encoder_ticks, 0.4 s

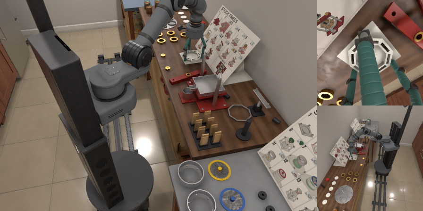R joints 0 -12 50 75 -17 64 20, 661 98 858, 0 0 -100, -42 -91 -1, 106. Torso joints 721. Base. Camera -219 -708 1648, 42 55 -72, 79 -62 -1
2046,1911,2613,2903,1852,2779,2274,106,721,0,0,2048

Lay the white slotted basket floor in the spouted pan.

2059,1918,2499,2847,1780,2992,2108,98,721,0,0,2048
